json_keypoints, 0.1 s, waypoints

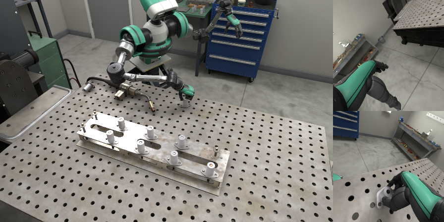R 520 -174 55, -17 9 -98, 47 88 0, 15, tips 15 27 124, 15 70 125, 7 44 69, -10 40 61, -21 39 55. L 368 468 230, 0 0 -100, -100 0 0, 96, tips 15 12 123, 21 -106 124, 4 -106 125, -13 -107 122, -28 -104 102. Base. Camera 1273 -1040 916, -56 52 -64, 68 73 0
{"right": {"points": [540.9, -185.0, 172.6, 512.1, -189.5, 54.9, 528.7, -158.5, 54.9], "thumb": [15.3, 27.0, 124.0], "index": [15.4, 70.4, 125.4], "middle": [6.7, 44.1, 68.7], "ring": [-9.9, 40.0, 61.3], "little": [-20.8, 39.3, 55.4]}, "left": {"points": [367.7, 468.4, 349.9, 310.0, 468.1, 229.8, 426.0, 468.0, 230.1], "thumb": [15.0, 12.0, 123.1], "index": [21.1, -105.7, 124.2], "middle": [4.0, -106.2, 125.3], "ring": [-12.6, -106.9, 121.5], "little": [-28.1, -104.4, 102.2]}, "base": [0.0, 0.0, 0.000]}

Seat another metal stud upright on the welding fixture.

{"right": {"points": [541.4, -185.5, 174.5, 515.3, -183.3, 56.9, 525.4, -164.8, 56.9], "thumb": [16.3, 36.0, 122.0], "index": [16.4, 60.2, 123.4], "middle": [6.7, 44.1, 64.0], "ring": [-9.8, 40.9, 56.7], "little": [-21.1, 40.3, 52.9]}, "left": {"points": [368.4, 468.3, 350.0, 310.3, 468.2, 230.1, 426.3, 468.2, 230.0]}, "base": [-0.3, 0.3, 0.000]}
